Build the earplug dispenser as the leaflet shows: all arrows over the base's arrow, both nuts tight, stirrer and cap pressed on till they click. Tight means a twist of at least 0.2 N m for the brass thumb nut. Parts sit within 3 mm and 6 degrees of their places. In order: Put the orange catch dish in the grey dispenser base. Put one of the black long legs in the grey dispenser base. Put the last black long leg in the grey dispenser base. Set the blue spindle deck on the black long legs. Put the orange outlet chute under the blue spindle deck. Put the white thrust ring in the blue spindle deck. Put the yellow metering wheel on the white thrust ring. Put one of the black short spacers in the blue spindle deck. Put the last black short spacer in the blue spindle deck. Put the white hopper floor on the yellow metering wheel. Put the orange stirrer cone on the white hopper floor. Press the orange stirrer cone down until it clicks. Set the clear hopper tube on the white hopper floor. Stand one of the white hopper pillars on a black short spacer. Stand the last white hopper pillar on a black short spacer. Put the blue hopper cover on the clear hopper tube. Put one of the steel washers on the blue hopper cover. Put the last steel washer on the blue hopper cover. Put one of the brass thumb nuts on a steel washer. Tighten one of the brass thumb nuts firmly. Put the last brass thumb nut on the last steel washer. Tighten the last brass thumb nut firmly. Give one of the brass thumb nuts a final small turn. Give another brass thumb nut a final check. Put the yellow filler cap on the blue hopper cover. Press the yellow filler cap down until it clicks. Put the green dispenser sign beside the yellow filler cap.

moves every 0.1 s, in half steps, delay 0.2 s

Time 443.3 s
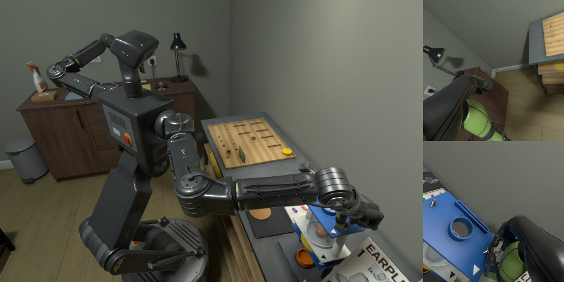C534 R588642351511599495593492536006t517528607i519555608m507544568r490542560l479540554e489609352 L386612597500600500433500426096t515512623i521394624m504394625r487393622l472396602e319593533

R500504502500500498500
R500506502
R500508502
R500508502
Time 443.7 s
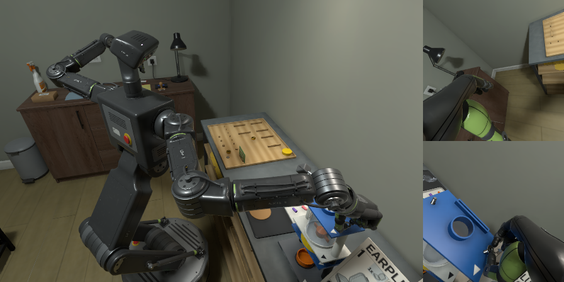C534 R588643351513599494593490536006t517528607i519555608m507544568r490542560l479540554e488610352 L386612597500600500433500426096t515512623i521394624m504394625r487393622l472396602e319593533

R502506502
R502506502
R500508502
R500508502
